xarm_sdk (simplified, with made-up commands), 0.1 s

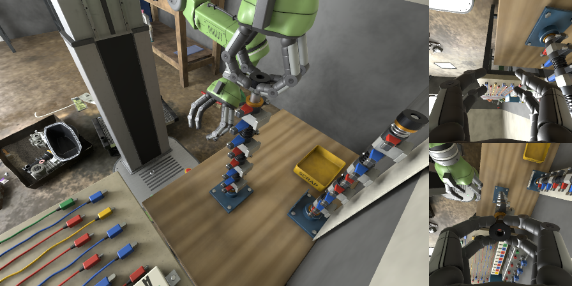R 550 9 1101, 0 0 -100, 98 21 0, 10, tips 18 -14 129, 18 12 129, -18 12 129, -18 -13 130. L 412 13 890, 6 -67 -74, 100 9 0, 50, tips 19 33 147, 18 -33 147, -18 -33 147, -18 33 147. Base. Camera 708 -250 1285, -46 48 -75, 68 74 5
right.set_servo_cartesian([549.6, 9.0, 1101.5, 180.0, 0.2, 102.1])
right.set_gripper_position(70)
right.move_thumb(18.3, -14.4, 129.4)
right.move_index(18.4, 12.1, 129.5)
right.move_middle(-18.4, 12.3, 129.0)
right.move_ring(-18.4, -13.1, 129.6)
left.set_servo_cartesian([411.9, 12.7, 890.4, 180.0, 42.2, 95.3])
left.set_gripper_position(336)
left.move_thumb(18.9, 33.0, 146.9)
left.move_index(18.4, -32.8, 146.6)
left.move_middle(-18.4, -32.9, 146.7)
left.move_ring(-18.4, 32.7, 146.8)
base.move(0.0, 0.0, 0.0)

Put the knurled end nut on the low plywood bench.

right.set_servo_cartesian([548.2, 6.3, 1115.2, 180.0, 0.2, 102.6])
right.set_gripper_position(0)
right.move_thumb(18.3, -12.0, 128.2)
right.move_index(18.4, 6.0, 126.4)
right.move_middle(-18.4, 6.6, 126.0)
right.move_ring(-18.4, -6.9, 126.4)
left.set_servo_cartesian([411.9, 12.7, 890.3, 179.9, 42.2, 95.3])
left.set_gripper_position(335)
left.move_thumb(18.9, 33.1, 146.9)
left.move_index(18.4, -32.6, 146.7)
left.move_middle(-18.4, -33.1, 147.0)
left.move_ring(-18.4, 32.9, 146.9)
